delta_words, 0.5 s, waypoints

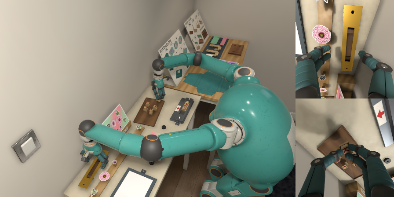R 39 899 1146, -1 100 0, 57 1 -82, 7, tips 0 -12 144, 12 16 147, -12 7 144. L -279 907 657, -4 100 1, -95 -4 32, 71, tips 0 44 146, 12 -43 147, -12 -43 147. Base. Camera 976, -2 62 78, 100 3 0

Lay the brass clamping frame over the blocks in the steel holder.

R right 88 up 12 near 53 ccw 5 tipright 1 close 7t500503499i500494498m500502501 L left 10 down 38 away 10 cw 1 close 18t500488499i500511499m500511499 B500500500
